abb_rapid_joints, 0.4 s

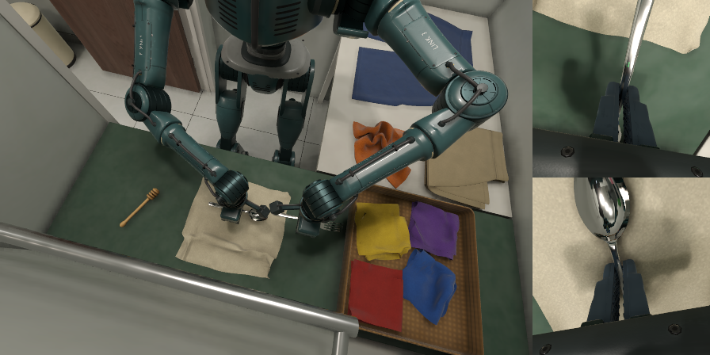R joints 53 6 -70 71 50 -90 -29, 476 6 798, 1 0 -100, 100 -6 1, 6. L joints 91 38 -112 91 91 -69 -41, 487 196 873, -1 0 -100, -100 6 1, 7. Torso joints 421. Base. Camera 638 89 1530, -36 -2 -93, -17 99 5
T_ROB_R: MoveAbsJ [53.2,5.6,-70.0,70.5,50.1,-90.3,-28.6], vmax, fine, tool0;
T_ROB_R: g_MoveTo 6.1;
T_ROB_L: MoveAbsJ [90.8,38.0,-112.3,91.1,90.6,-68.8,-40.6], vmax, fine, tool0;
T_ROB_L: g_MoveTo 6.8;
Set_torso [421.2];
Set_base [0.0,0.0,0.0];

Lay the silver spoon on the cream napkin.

T_ROB_R: MoveAbsJ [53.0,5.4,-70.1,70.1,49.9,-89.9,-28.8], vmax, fine, tool0;
T_ROB_R: g_MoveTo 0.0;
T_ROB_L: g_MoveTo 0.0;
Set_base [0.0,-0.1,0.0];
